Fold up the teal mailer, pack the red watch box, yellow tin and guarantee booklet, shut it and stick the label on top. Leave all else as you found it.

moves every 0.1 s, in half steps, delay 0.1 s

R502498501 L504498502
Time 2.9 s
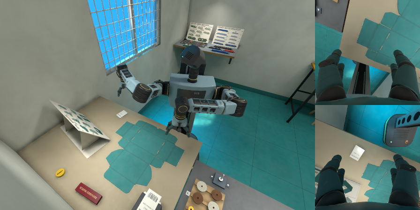C542 R437678481500600500599500485112t519434631i519566631m481566631r481434631e477625416 L529675383500600500401500515112t519566631i519434631m481434631r481566631e604630391

R502496501 L502496501
R504488502e501490498 L501488503e498490499
R503476503e500478500 L501478503e498478499
R503464503e500464500 L503464503e500466500
R503454503e500456500 L504454502e500456500
R502442501e503450499 L504442502e499448502
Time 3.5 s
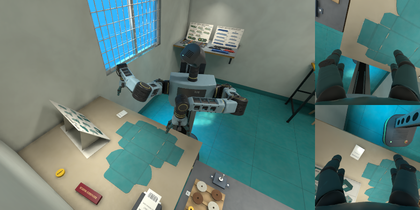C542 R437674481500600500599500484112t519434631i519566631m481566631r481434631e477622416 L529671383500600500401500515112t519566631i519434631m481434631r481566631e604627391

R502436501e503448499 L504436502e497444503
R502440501e503448499 L501440503e497448501
R501442503e500448500 L501442503e497448501
R501446503e500448500 L502446501e498448499
R503446503e501448498 L504446502e500448500
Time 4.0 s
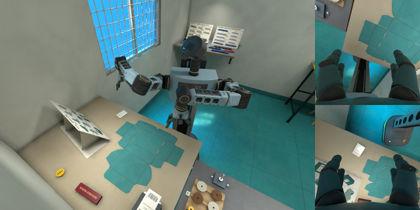C542 R437661481500600500599500485112t519434631i519566631m481566631r481434631e477610416 L529658383500600500401500515112t519566631i519434631m481434631r481566631e604615392

R504446502e503448499 L504448502e500448500
R504450502e503450499 L504450502e500450500
R504452502e501452498 L504452502e498452499
R504452502e501452498 L503450503e498452499
R502448501e501452498 L501448503e498450499
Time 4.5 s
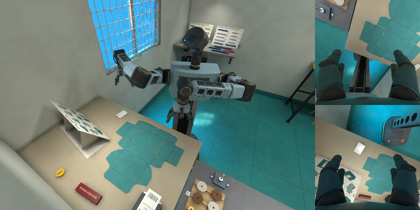C542 R437650481500600500599500484112t519434631i519566631m481566631r481434631e477598416 L529647383500600500401500515112t519566631i519434631m481434631r481566631e604603392

R501446503e501450498 L501448503e498448499
R501444503e500448500 L504446502e497448501
R503446503e500450500 L504448502e500450500
R504448502e503450499 L504448502e500450500
R504450502e501452498 L504448502e498450499
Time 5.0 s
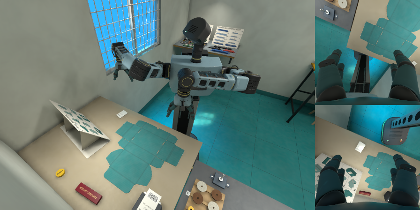C542 R437638481500600500599500484112t519434631i519566631m481566631r481434631e477587416 L529635383500600500401500515112t519566631i519434631m481434631r481566631e604592392

R504448502e501450498 L503448503e498450499
R503448503e501450498 L503448503e498448499
R501452503e501450498 L501452503e498450499
R501460503e501454498 L502460501e499454497
R504472502e501466498 L504472502e499468497
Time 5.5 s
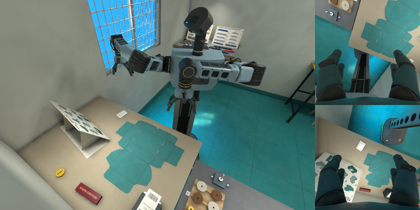C542 R437627481500600500599500484112t519434631i519566631m481566631r481434631e477575416 L529624383500600500401500515112t519566631i519434631m481434631r481566631e604580392

hold
hold
hold
hold
hold
B499500494
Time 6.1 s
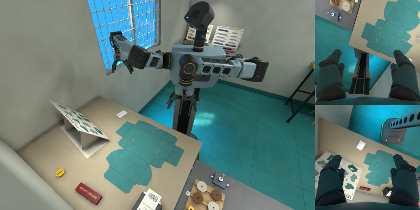C542 R437624481500600500599500485112t519434631i519566631m481566631r481434631e477571416 L529621383500600500401500515112t519566631i519434631m481434631r481566631e604576391

B498501484
B497502472
B496502462
B495502452
B494503443
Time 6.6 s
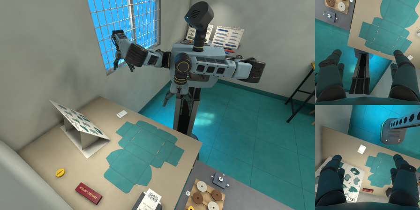C542 R439624491500600500597500477112t519434631i519566631m481566631r481434631e473571424 L522621387500600500403500523112t519566631i519434631m481434631r481566631e598576390

R501498502 B493504436
B493504430
B492504426
B492504423
B492504423
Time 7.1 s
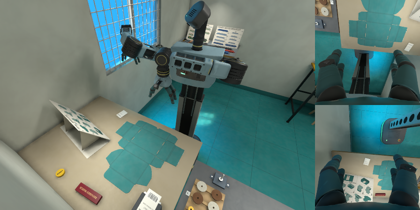C542 R448624525500600500589500454112t519434631i519566631m481566631r481434631e464571451 L503621403500600500411500546112t519566631i519434631m481434631r481566631e577576387

B492504424
B492504427
B493504431
B493504437
B494503444
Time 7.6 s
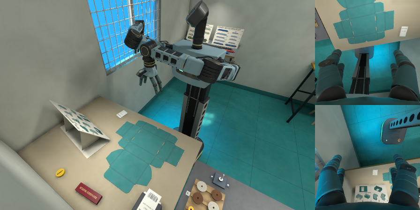C542 R468624560500600500572500431112t519434631i519566631m481566631r481434631e463571484 L487621427500600500428500569112t519566631i519434631m481434631r481566631e554576390

B495502453
B496502463
B497502473
B498501485
hold
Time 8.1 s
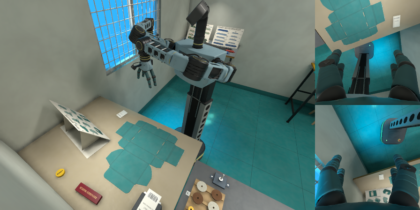C542 R484624577500600500559500420112t519434631i519566631m481566631r481434631e467571502 L481621443500600500440500580112t519566631i519434631m481434631r481566631e541576395

hold
hold
hold
hold
hold
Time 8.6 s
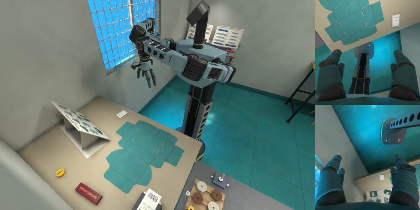C542 R485624577500600500559500419112t519434631i519566631m481566631r481434631e467571503 L481621443500600500441500581112t519566631i519434631m481434631r481566631e540576396

hold
hold
hold
L503500503503500501500
L503506512512500502500
L499512524527498502500e502518484
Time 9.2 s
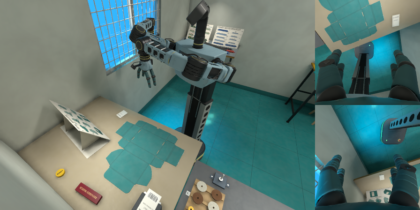C542 R485624577500600500559500419112t519434631i519566631m481566631r481434631e467571503 L481621443500600501441500581112t519566631i519434631m481434631r481566631e540576396

L497516540544496502500e509526473
L494514554562490503500e513536462
L487506565579484505500e518548454
L481492570595474505500e525560445
L469470562608462506500e532572440
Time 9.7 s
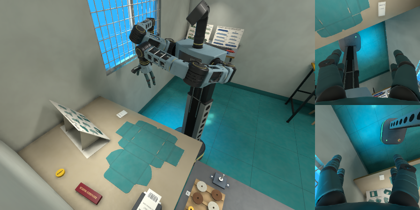C542 R485624577500600500559500419112t519434631i519566631m481566631r481434631e467571503 L479623454497594535437471572112t519566631i519434631m481434631r481566631e542582390

L456450541616448503500e545584435
L437434504621432501500e554592435
L419432455623416494500e562596441
L406448395620402487500e575592444
L407482337614390478500e584594451
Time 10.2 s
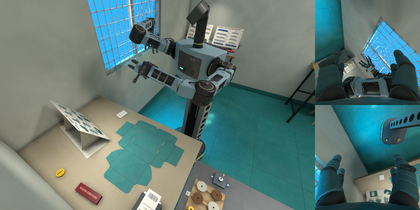C542 R485623577500600500559500419112t519434631i519566631m481566631r481434631e467570504 L467612462467537587423437498112t519566631i519434631m481434631r481566631e552599376

L416530286605380467500e593590458
L444588251594374454500
L486646239580374442500
L534690245566376435500e601564483
L582716269555384428500e597550489
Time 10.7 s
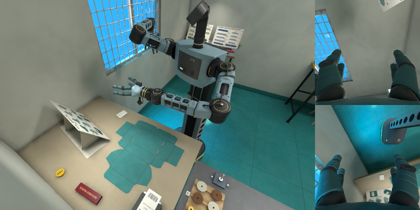C542 R485624577500600500559500419112t519434631i519566631m481566631r481434631e467571504 L449620416408501539461493408112t519566631i519434631m481434631r481566631e572617367

L624726304544396422500e591542496
L656714345535408421500e584528499
L668690386526422425500e572518502
L664656419521436434500e559510502
L646620446516450444500e544504502
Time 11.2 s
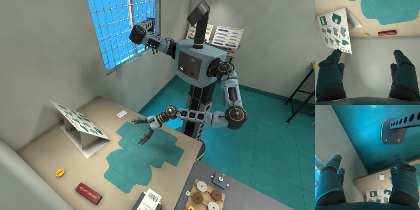C542 R486623577500600500559500419112t519434631i519566631m481566631r481434631e467571504 L475667373418551474542523412112t519566631i519434631m481434631r481566631e592626366

L616584467511464457500e531504503
L577552482505478470500
L541526494
L514508499501496493500
hold
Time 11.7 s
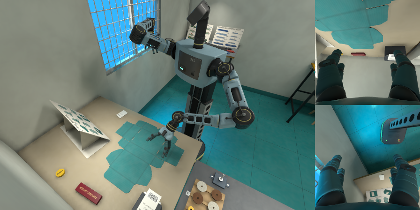C542 R486623577500600500559500419112t519434631i519566631m481566631r481434631e467571503 L498686365445574461568513428112t519566631i519434631m481434631r481566631e599626366

hold
L503498501
hold
R503498503
R504496505504504499500
R507490506507508495500
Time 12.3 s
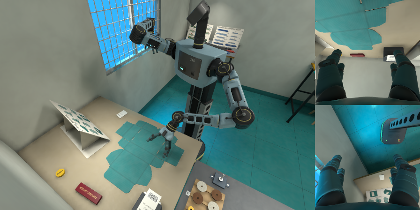C542 R486623577500600500559500419112t519434631i519566631m481566631r481434631e467571504 L498686365446575461569512428112t519566631i519434631m481434631r481566631e599626366

R508484510512514491500
R510478513515520490500e488536487
R511472517521526487500e486546486
R511464517526530485500e485556484
R511456517532534483500e484564483
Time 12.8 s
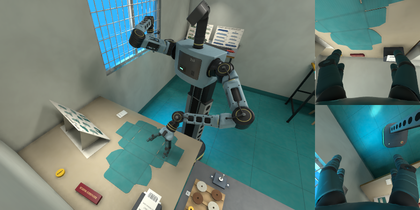C542 R487619580508599511547506412112t519434631i519566631m481566631r481434631e466576502 L498686365446575461569512428112t519566631i519434631m481434631r481566631e599626366

R510448515538538483500e484576483
R507440512545542484500e487584484
R502434506552544484500e491594484
R497428497559546485500e495602483
R488426487566546489500e503612490
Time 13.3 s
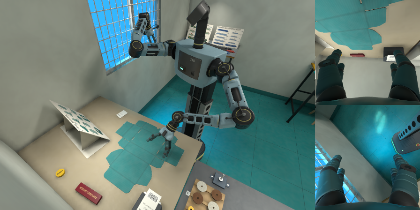C542 R489606583528589537521532407112t519434631i519566631m481566631r481434631e463593498 L498686365446575461569512428112t519566631i519434631m481434631r481566631e599626366

R478424477574546492500e509622496
R469426465582544495500e519630499
R458432450590538499500e531636507
R451442436597532504500e543638515
R442456420603524509500e555640525
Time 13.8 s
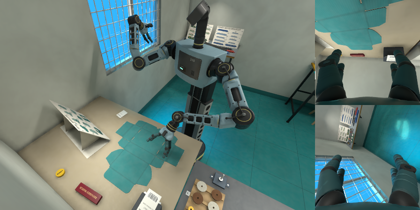C542 R483589576550553569496580440112t519434631i519566631m481566631r481434631e465619497 L498686365446575461569512428112t519566631i519434631m481434631r481566631e599626366

R435474408607514513500
R430496395609502515500
R431522386611488518500
R437550379609474519500e611616561
R447578377605460520500e623602569
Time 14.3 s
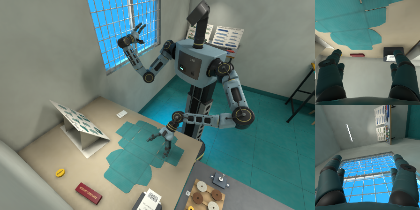C542 R467585554550491586483597519112t519434631i519566631m481566631r481434631e481650505 L498686365446575461569512428112t519566631i519434631m481434631r481566631e600626366

R460606378600446518500e634586576
R479628382595432516500e642568585
R491620370605422503500e638546602
R485558317644434477500e591518625
R467502255681478462500e522492631
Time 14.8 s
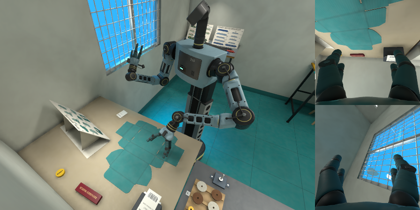C542 R459606525514428568452555568112t519434631i519566631m481566631r481434631e511668523 L498686364446575461569512428112t519566631i519434631m481434631r481566631e600626366

R450506212702532471500
R435570214705574496500
R413642250693600520500
R392670300666608533500e421450566
R387646330623598533500e413460513
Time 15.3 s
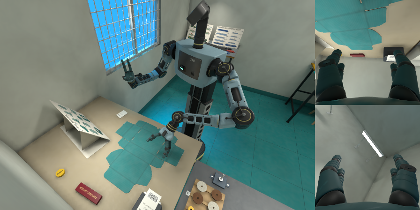C542 R445619463494422437488438578112t519434631i519566631m481566631r481434631e507664548 L498686365446575461569512428112t519566631i519434631m481434631r481566631e599626366

R407602332585576524500e408470464
R440576324566554519500e410476431
R475572318568534518500e413472416
R506578325577518525500e419464416
R528586343584506533500e424454418
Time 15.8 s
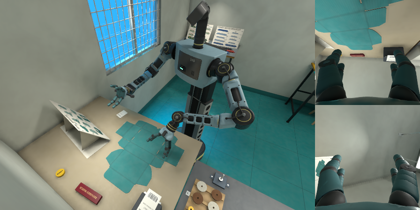C542 R428643424466467412528407523112t519434631i519566631m481566631r481434631e489658540 L498686364446575461569512429112t519566631i519434631m481434631r481566631e599626366

R539592366587494540500e429446425
R546594393589484544500e433440430
R543592420588476547500e438436436
R538586448584470548500e445432442
R529580471579466548500e451432448
